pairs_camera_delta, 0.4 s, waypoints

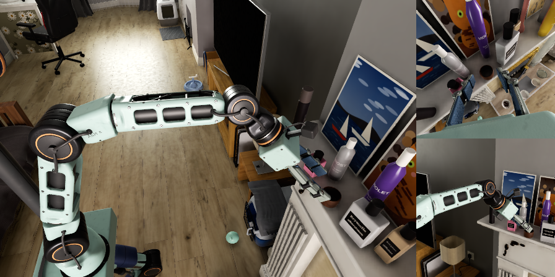R 262 101 592, 72 60 36, -22 68 -70, 63. Camera 555, -3 -72 -69

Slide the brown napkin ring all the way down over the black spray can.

position x=+23 y=+24 z=+14
